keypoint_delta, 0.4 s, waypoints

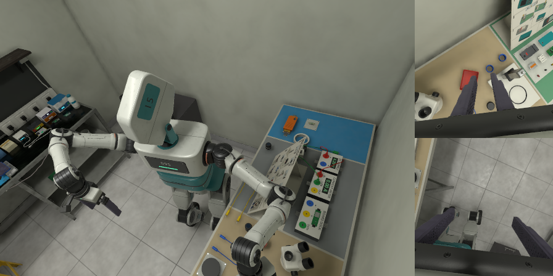R -598 851 415, 0 100 0, -96 0 29, 128. L 4 898 72, 8 92 -38, -85 -14 -51, 31. Base. Camera 1229, -13 74 65, 98 18 0

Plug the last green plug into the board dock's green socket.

R500500500 L501500499499501502499501502 B500500634
